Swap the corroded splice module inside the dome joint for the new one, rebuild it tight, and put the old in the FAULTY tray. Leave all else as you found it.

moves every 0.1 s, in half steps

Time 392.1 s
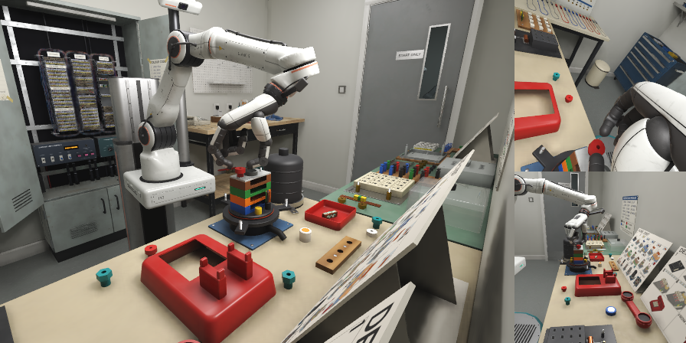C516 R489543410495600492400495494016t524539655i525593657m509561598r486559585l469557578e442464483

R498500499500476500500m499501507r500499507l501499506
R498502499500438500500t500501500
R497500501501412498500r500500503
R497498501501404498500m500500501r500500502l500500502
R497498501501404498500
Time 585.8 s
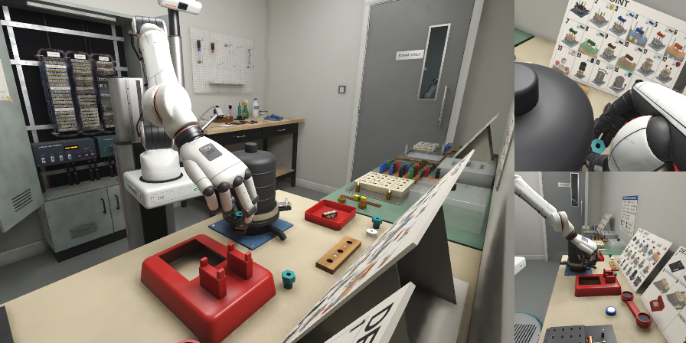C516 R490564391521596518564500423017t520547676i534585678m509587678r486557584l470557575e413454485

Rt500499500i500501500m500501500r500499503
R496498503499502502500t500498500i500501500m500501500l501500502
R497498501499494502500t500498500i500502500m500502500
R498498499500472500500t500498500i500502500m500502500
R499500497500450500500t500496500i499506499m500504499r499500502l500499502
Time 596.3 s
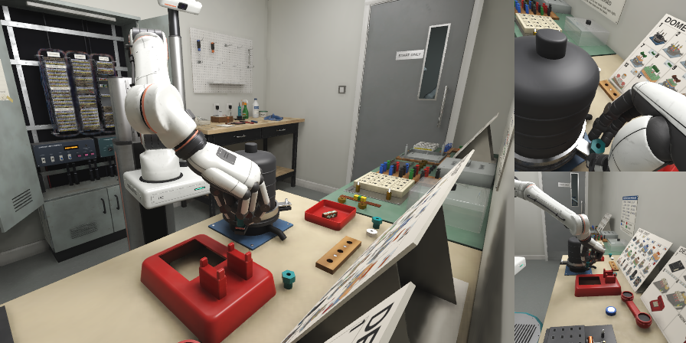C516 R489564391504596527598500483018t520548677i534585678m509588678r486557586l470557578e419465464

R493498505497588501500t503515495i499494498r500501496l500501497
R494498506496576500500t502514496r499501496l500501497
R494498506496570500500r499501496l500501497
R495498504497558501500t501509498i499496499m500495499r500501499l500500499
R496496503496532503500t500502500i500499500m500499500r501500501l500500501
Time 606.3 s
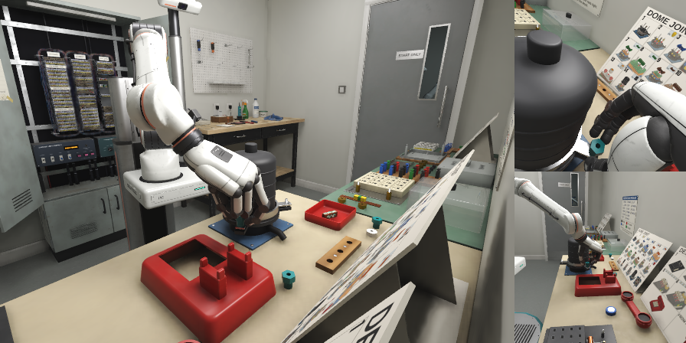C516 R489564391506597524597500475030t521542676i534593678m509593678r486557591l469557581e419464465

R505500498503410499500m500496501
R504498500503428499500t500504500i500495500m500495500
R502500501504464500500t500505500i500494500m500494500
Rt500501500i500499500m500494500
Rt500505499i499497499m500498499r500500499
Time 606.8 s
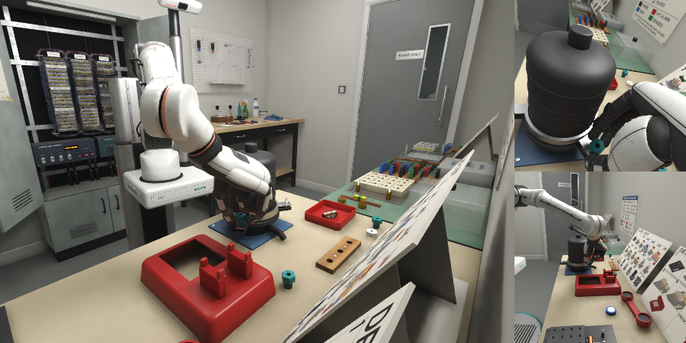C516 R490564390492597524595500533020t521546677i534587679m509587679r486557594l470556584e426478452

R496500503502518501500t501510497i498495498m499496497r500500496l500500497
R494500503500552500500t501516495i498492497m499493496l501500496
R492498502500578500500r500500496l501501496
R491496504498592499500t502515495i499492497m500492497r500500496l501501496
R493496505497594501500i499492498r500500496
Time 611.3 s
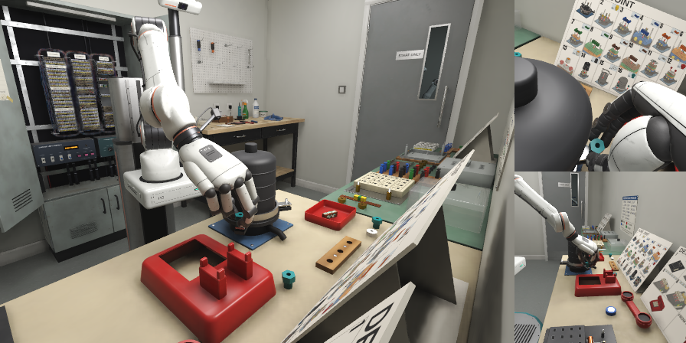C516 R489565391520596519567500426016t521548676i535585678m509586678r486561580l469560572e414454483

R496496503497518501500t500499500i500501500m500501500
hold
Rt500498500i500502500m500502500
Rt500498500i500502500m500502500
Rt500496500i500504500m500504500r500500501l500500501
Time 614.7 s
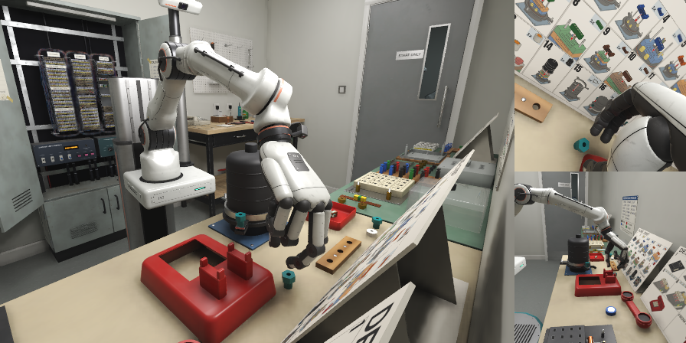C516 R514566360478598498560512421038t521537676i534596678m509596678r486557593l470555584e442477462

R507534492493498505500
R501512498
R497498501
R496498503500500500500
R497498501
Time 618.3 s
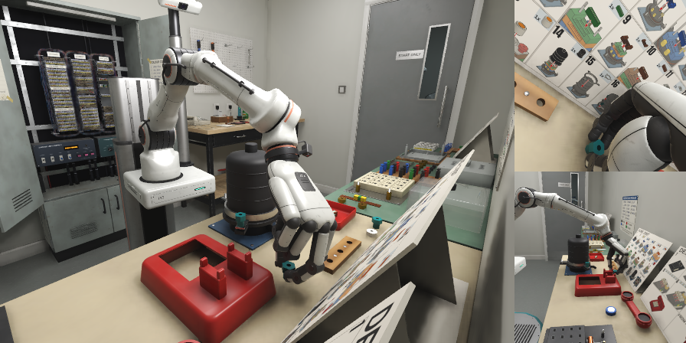C516 R515575358474596495560512421016t522546676i534585678m509583678r486560580l469559572e444480461

R519460524500494500500
R531458544499488497500
R540462565501482498500
R545460586501474498500
R541458600502470496500
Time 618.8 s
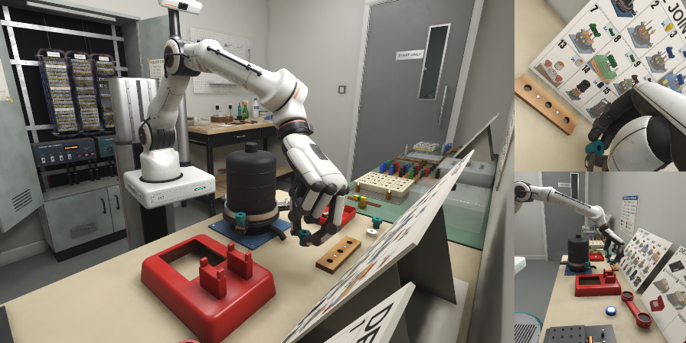C516 R526563374476597490573511433016t522546676i534585678m509583678r486560580l469559572e443472469

R532460608504466497500
R519464612505464496500
R507468617505462496500
R492470616506464497500
R479474618506466497500
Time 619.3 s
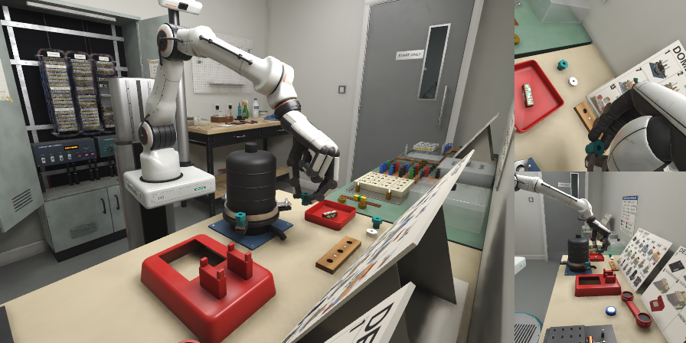C516 R530555405483597485592510461016t522546676i534585678m509583678r486560579l469559572e433459485

R466482609506470497500
R457490600507476499500
R461506572506484501500
R472524547504490500500
R482528524504494500500
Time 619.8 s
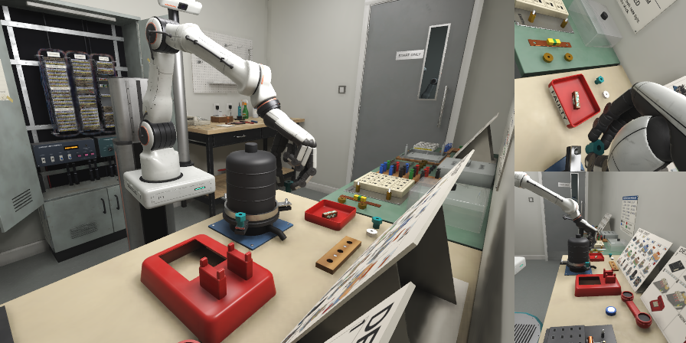C516 R522556425487598484597509478016t522546676i534585678m509583678r486560579l469559572e421452497

hold
R496502500
hold
R497498501
R497502501
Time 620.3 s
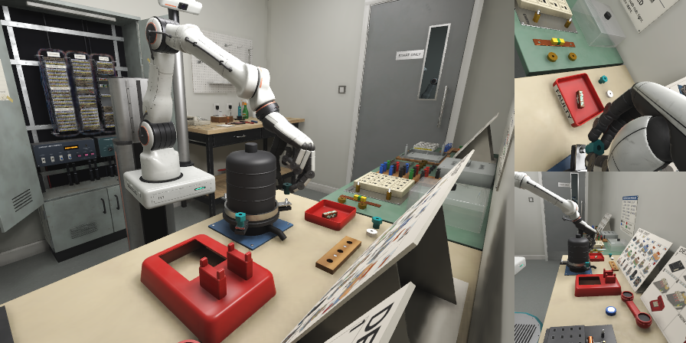C516 R521557425487598485597510479016t522546676i534585678m509583678r486560579l469559572e421452497

R497510501
R497516501
R497514501
R497512501
R497512501t500515495r500501500
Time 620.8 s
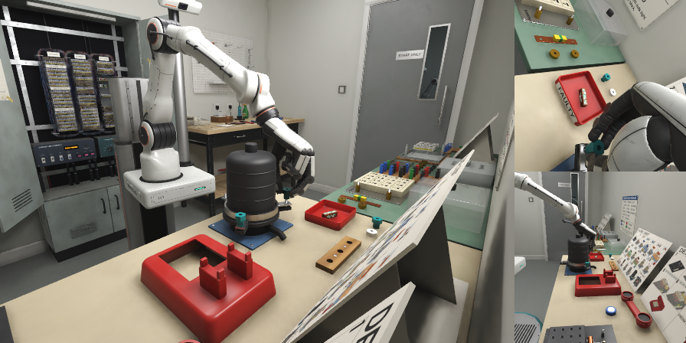C516 R521562425487598485597510479016t522546676i534585678m509583678r486560579l469559572e422453496

R497512501
R497512501
R497510501
R497504501
hold
hold
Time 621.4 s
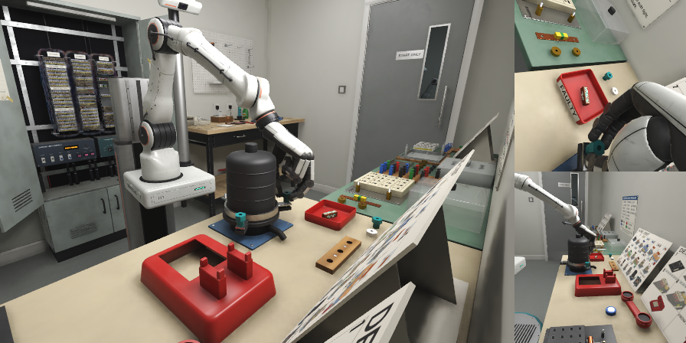C516 R521564425487598485597509479016t522546676i534584678m509583678r486561580l469559572e423453495

R497502501500518500500
R497502501500536500500t500514496i499493498m500493497
R498502499500542500500
R498502499499544502500
R497502501499546502500t500513497
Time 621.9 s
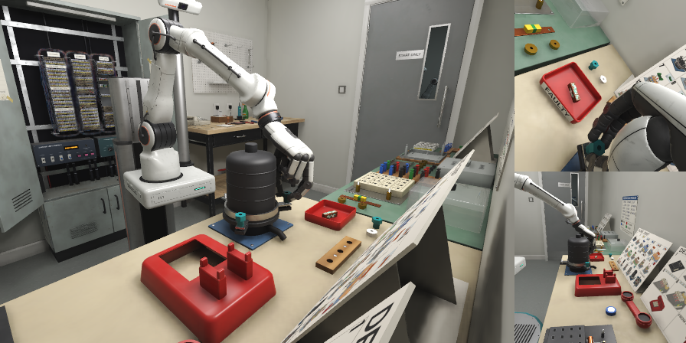C516 R521564425484598489589509456016t521546676i534584678m509583678r486561580l469559572e424453497

R497502501499546502500t500512497i498494498m499493498
R498502499499532502500t500505499i499497499m500497499
R497502501499514502500t501500500i500501500m500499500
Rt501499500m500501500
Rt501499500i500502500m500502500
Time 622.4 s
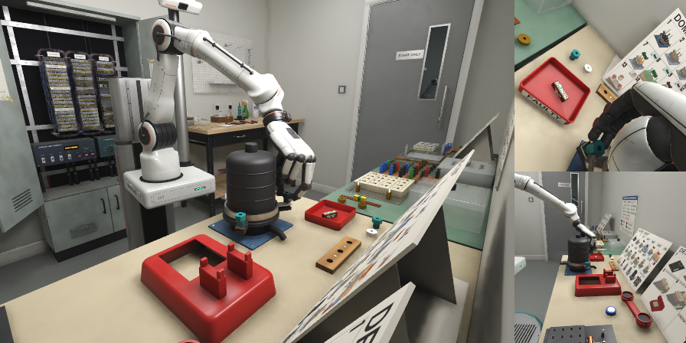C516 R521564425481598494573510433019t521545676i534586678m509584678r486561580l469559572e426453497

Rt500498500i500502500m500502500
Rt500496500i500504500m500504500
Rm500504500
Rt500499500
Ri500502500m500504500r500499502l501497503
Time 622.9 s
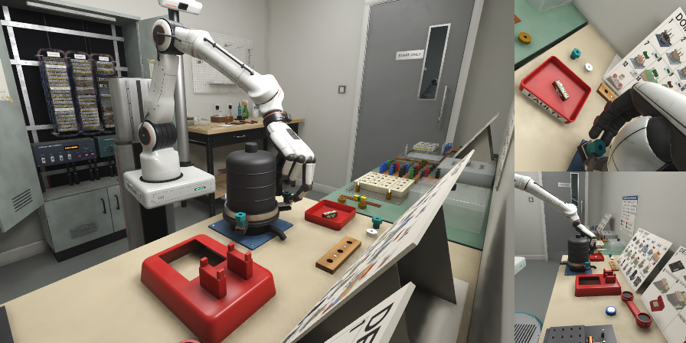C516 R521564425481598494573510433027t521541676i534590678m509589678r486561580l469559572e426453497

Rr500497509l500498504
Rt501500500r500499507l501497508
R497496501r500499504
R498496504488494505500r500500503l500500505
R498498508470486513500l500500504
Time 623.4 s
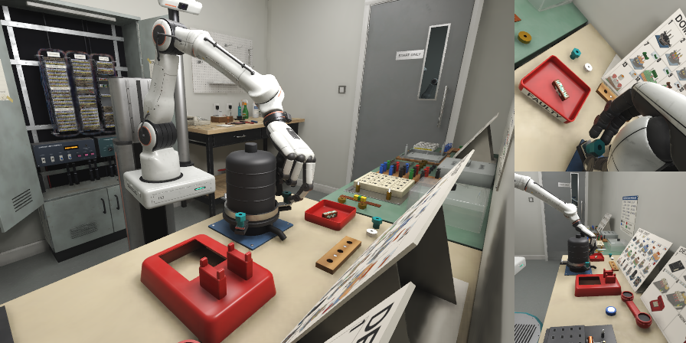C516 R521564425479597490574509434029t521541676i534591678m509592678r486558588l469556581e426453498

R500500513460482519500r500500503
R501500514457478520500t500504500i499495500m500495500r500499505l501499503
R501500512459474517500
R500500509468478512500m500495500
Rt500503501i500501500m500495500
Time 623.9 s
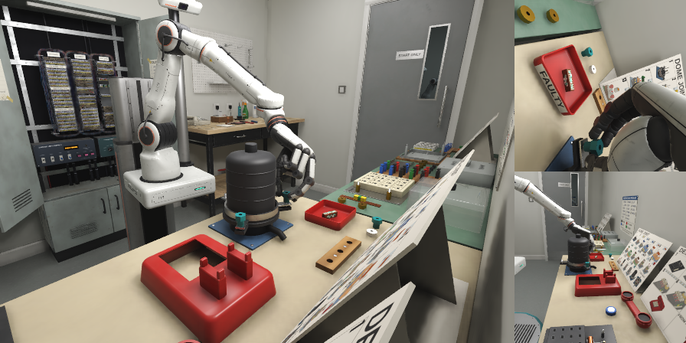C516 R521564426471584455584501446022t522545676i534589678m509588678r486557594l470555585e427453502

Rt500503501m500499500
R497498501500500500500t500504500m500500499
R500498500500516500500i500497499m500496498
R505498496500546500500t500507497i499493498m500493497r500500497l500501497
R508498493500570500500t501512496i499491498m499490497r500500496l501500496
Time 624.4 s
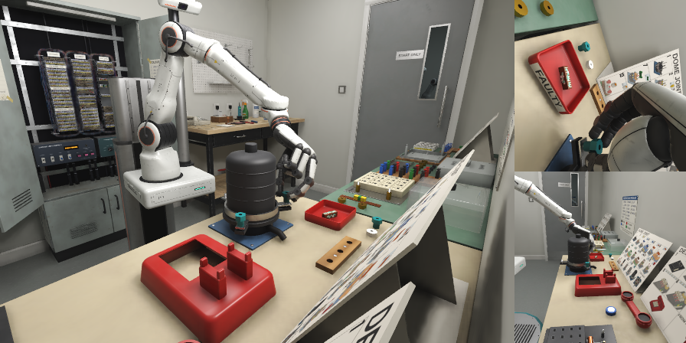C516 R521564426463582457577500436019t521547677i534589678m509586678r486557593l470556584e433455501

R508498493499580502500t501514495r500500496l501501496
R506498494499580502500t502515496r500500496l501501496
R505498491499582502500r500500496l501501496
R503496490498576504500i498493498r499500496
R502496492498574504500r499501496l500501497
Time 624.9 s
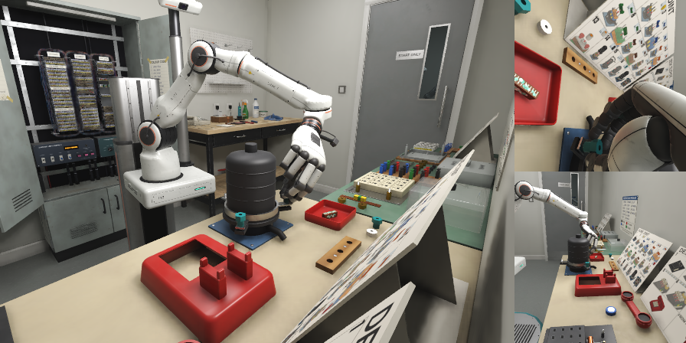C516 R522564426444582493513500401017t521547677i534587678m508584678r486557586l471557578e457471493

R500496491499570502500t502513496i499494498m500495498r500500497
R500498496499546502500t501505499i500497499m500498499r501500500l501500500
R500498500501518503500t500499500i501500500m500500499r500500502l501499502
Rt501498500i500501500m500501500
Rt500498500i500501500m500501500r500500501
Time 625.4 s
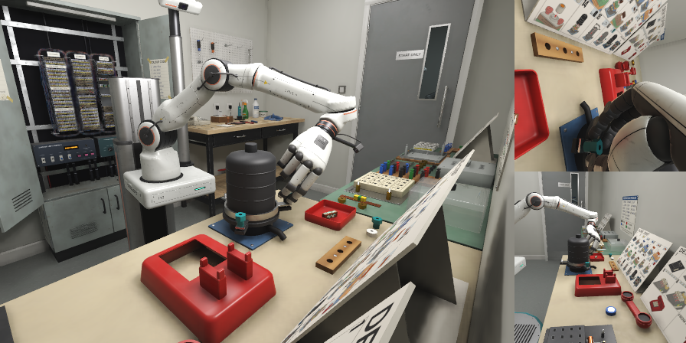C516 R522564426444582513478500402020t521546677i535589678m508586678r486557586l470557578e467484487

R498498504500478500500t500497500i499502500m500501500
R496498507500450500500t500495500i500504500m500504499r500500501
R496496512501434498500i500503500m500506499r500500503l500499502
R495496513501424498500i500501500r499500503l500498503
R492498511499422497500m501502500r499500503l500498504
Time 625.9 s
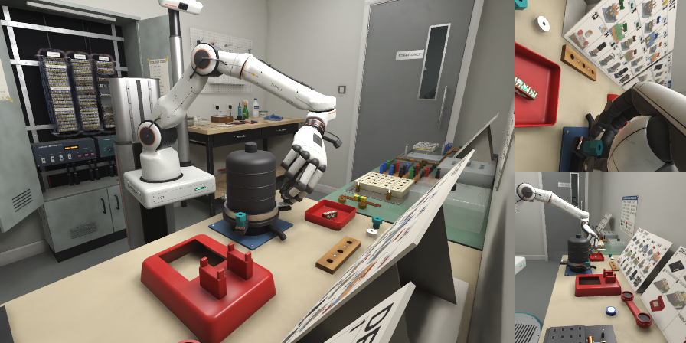C516 R522564426443581488522501403030t521541677i534593678m508592677r487557589l470556580e456470495

R492498511500416496500t500503500i500497500m501498501r499500505l500500505
R490498510502418496500t500505500i500494500m501496500
R486498508502420496500i500494500m500495500
R486498508502430496500t500504500i500494500m500495500
R490498506502460496500t500499500i500499500m500495500
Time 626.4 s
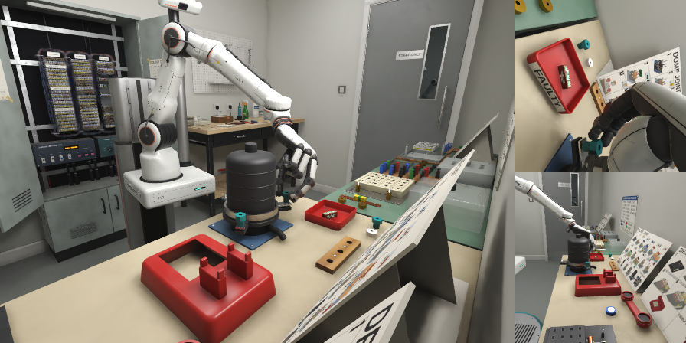C516 R521564426464581454579501439022t521545677i534588679m509588678r486557594l469556585e430454502

Rt500501500i499497499m500499500
R497500501t500506498i498494498m499497498r500500499l501500499
R497500501503508499500t501512497i498492498m499495498r500500496l501500496
R502498496501536498500t502515496i499491497m500493497
R506496494500564500500i499490497r500500496l501501496
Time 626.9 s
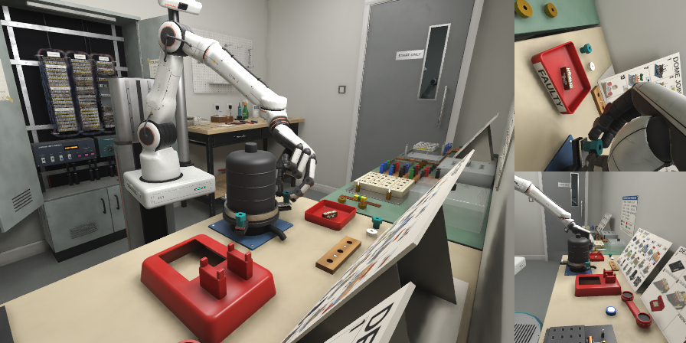C516 R521564426465582455579500439018t521547676i534587679m509586678r486557590l470556582e432455502

R507498492499578502500r500500496l501501496
R507498492499580502500r500501496
R505496491499582502500r500501496l500501497
R503496490499578502500t502514496r500501496l500501497
R500496491498574504500
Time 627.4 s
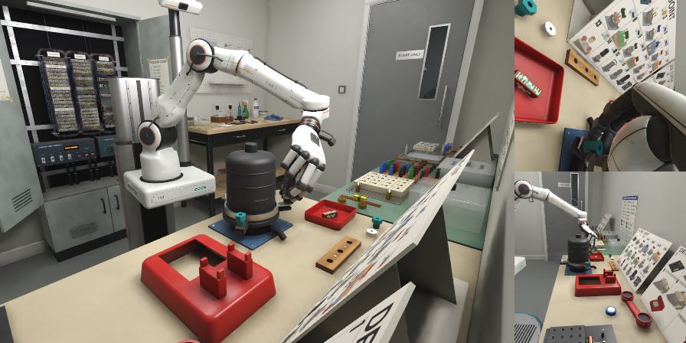C516 R522564426444583491516501401018t521546676i534586678m509586678r486558584l470557576e456470494

R500496491498572504500r500501496l500501497
R499498493499556502500t501507498i499495499m500497499r500500499l500500499
Rt500499500i500499500m500499500r500500502l500500501
R497496501501506503500i500501500m500501500
Rt500498500i500501499
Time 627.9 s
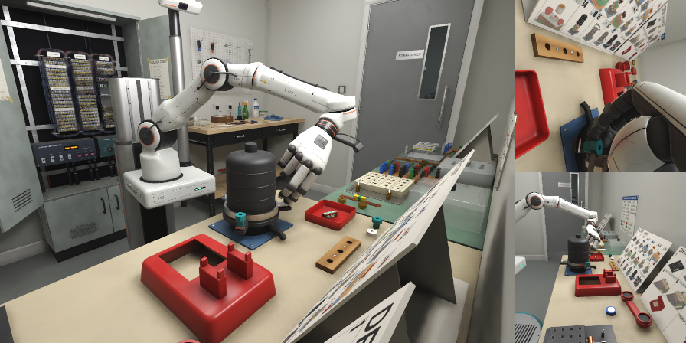C516 R522564426444582513478500403021t521546676i535588679m510588678r486558584l469558576e467484487

R499498502500486500500t500498500i500501499m500501499
R497496505500456500500t500497500i500502499m500502499
R495496509500436500500t500497500i500504500m500504499
R494496511499426497500i499504500m500503500r500499502l500499502
R493498510499422497500r500500503
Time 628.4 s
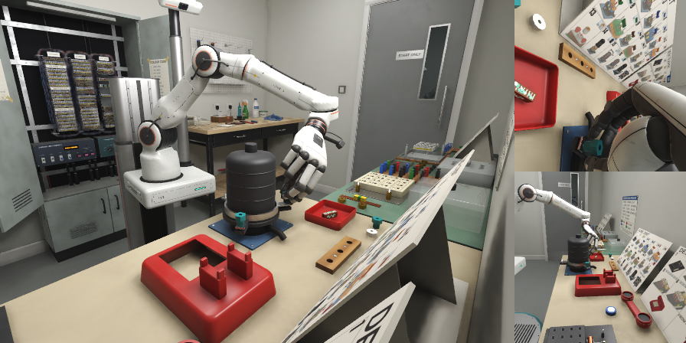C516 R522564426443581490518501402028t521542676i535592678m510592677r486557585l469558576e457471494

R492496511499416497500t501500500i499499500m499501501r500500509l501498508
R490498510502416496500t501505500i500495500m499496500
R488498509502418496500t501504500
R486498508502422496500t500504500i500495500m500495500
R489498508502446496500t500498500i500495500m500496500
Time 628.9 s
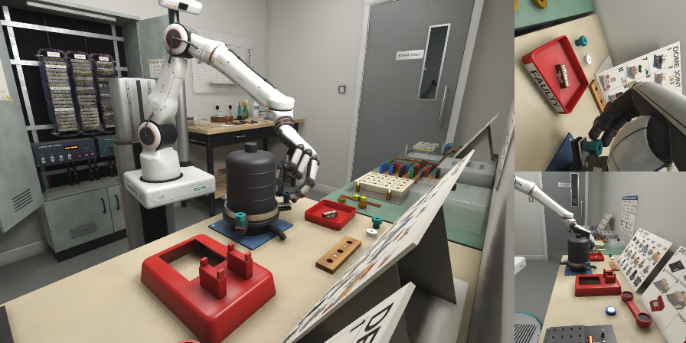C516 R521564426464581454580501440022t521545676i534588678m509588678r486557594l470556584e432455502

Rt500498500i499500500m500496500
Rt500501500i499497499m500499500
R497500501501504498500t501507498i499495498m500498498r500500498l500500499
R501498498501528498500t501513497i499492498m500496498r500500496l501500496
R505496496500558500500t501514496i499491497m500494497
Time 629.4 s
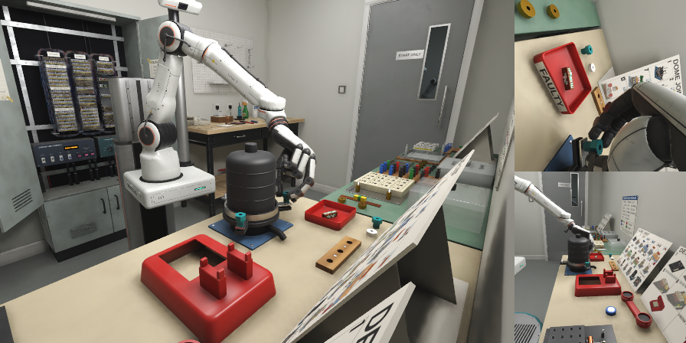C516 R521564426467582454581500441018t522547676i534588678m509587677r486558592l470556583e431454502

R507496495499574502500t501512497r500500496l501501496
R507496492499580502500i498491497r499500496l501501496
R505496491499582502500t502512497r499500496
R503496490499582502500i498492498r500501496l500501497
R503496490498576504500r500501496l500501497
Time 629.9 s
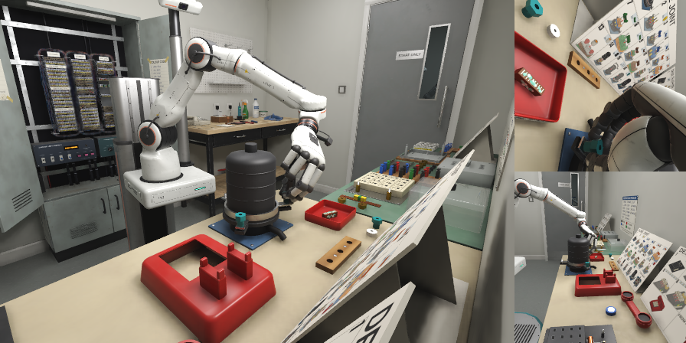C516 R522564426445583489521501402017t521548676i534587678m509586677r486557586l470557577e455469495

R501496489498572504500
R499496493499562502500t501508498i499494498m500497499
R500496496499536502500t501502500i500499500m500499500r500500501l500500501
Rt500499500i500501500m500501500r500500502
R497496501t501499500i500502500
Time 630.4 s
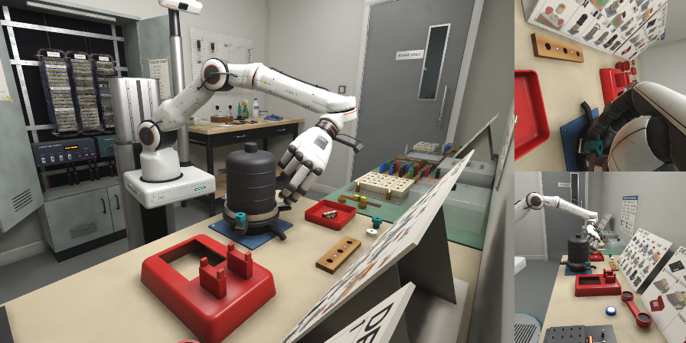C516 R522564426444582513478500402020t520547676i535588679m509587678r486558584l469558576e467484487

R497496501500492500500t501498499i500502499m500501499
R498496504500466500500t501497500i500502500m500502500
R496496507500442500500t500497500i500503500m500503500
R495496513500430500500t500498500m500502500
R493498512499424497500t500498500r500500502l500499502
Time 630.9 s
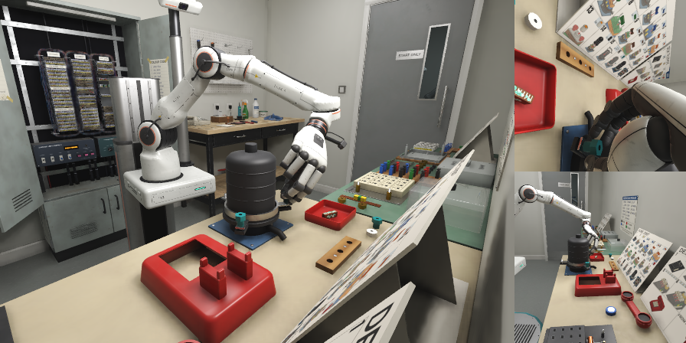C516 R522564426442581492514501401027t521543676i535592678m509591677r486558585l469558576e458472494

R493498510500420496500i499500500r500500503
R490498510502418496500t500503501i499494500m500497501r500499509l501498508
R488498509502418496500m500496501
R486498508502418496500i500494500
R487498507502436496500t500505500i500499500m500495500
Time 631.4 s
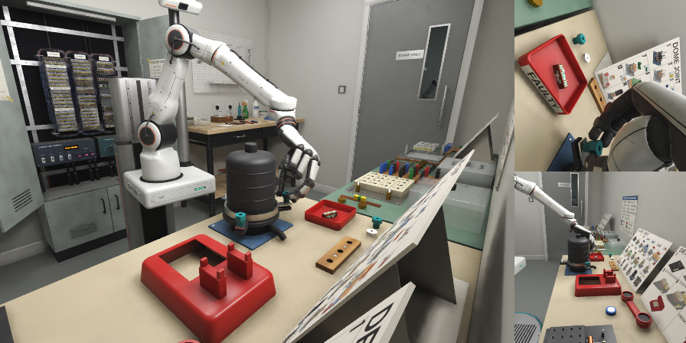C516 R522564426463581455578501438022t521545677i534588679m509587678r486557594l470555584e433455501

R490498506502470496500t500500499m500494500
R496500503501490498500t500505498i499495498m500497498r500500499l500500499
R497500501t501510497i499491498m500494497r500500496l500501497
Rt501516496i499490497m500493496l501500496
Rr500500496l501501496
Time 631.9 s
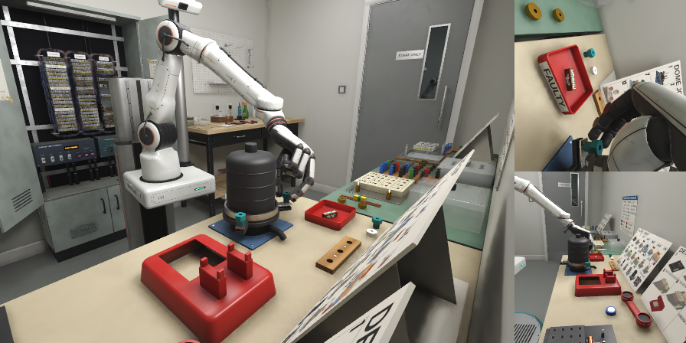C516 R521564426471582450586500449018t521547676i534586678m509586678r486557591l470556582e427453502

Rr500500496l501501496
R500498500500518500500r500500496
R505498496500550500500r500501496l500501497
R508498493500572500500m499492496r500501496l500501497
R507498492499580502500
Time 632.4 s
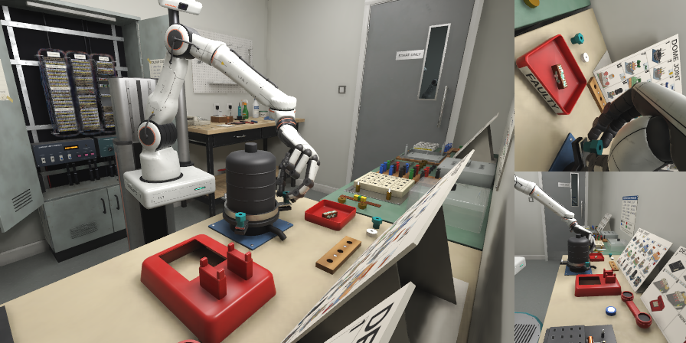C516 R522564426458582462567500425018t521547676i535586678m509586678r487557585l470558576e438457500

R505496491499584502500t502514496i498493498r499501496l500501497
R503496490497582501500
R503496490498580504500
R501496489498574504500t503514496m500493497r500502498l500501498
R499496490499568502500t502512497i499494498m500494498r500501499l500501499
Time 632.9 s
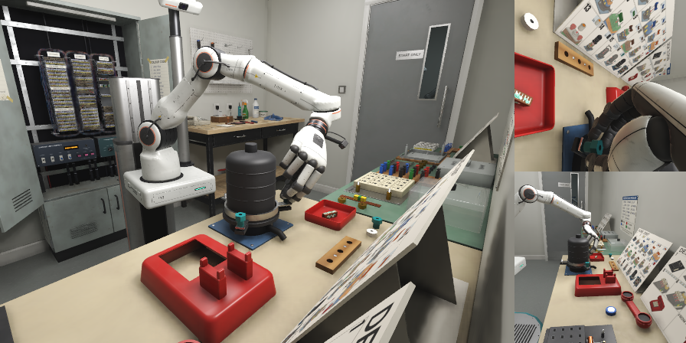C516 R522564426443582501498500400018t521547676i534586678m509586678r486559581l469559573e462476491

R498496495499544502500t501504499i500498499m500498499
R498496499501518503500t500499500i500501500m499500500r500499501l500499501
Rt500499500m500501500
Rt500498500i499501500m500501499
Rt500497500i500502500m500502499
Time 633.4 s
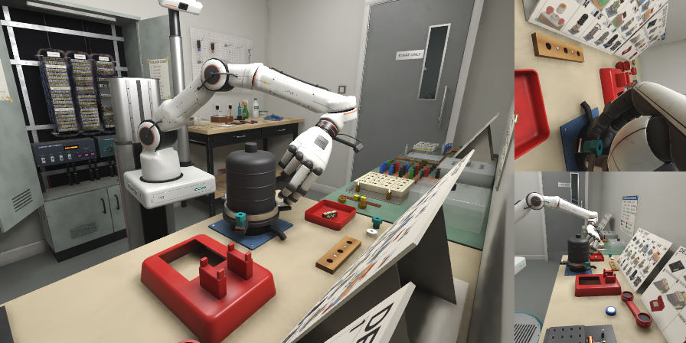C516 R522564426444582513478501402022t521545677i535588678m509589678r486558581l469558573e467484487

R497498501t500495500i500505500m500504500r500500501l501500501
Ri500504500m500504500r500498504l501499502
Ri499503500m500502500r500499508l501498508
Ri499500500l501498507
Rt501500500m500499500r500499505l500499505
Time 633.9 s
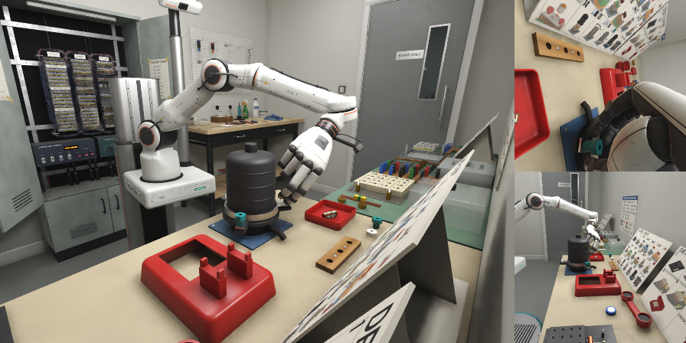C516 R522564426444582513478500402031t521541677i534593678m509593678r486557587l469557579e467484487

Rr500500503l500500502
R497496501500496500500r500500503l500500503
R496496503500472500500
R496498507498446499500r500501502
R495498513499432497500l501499501
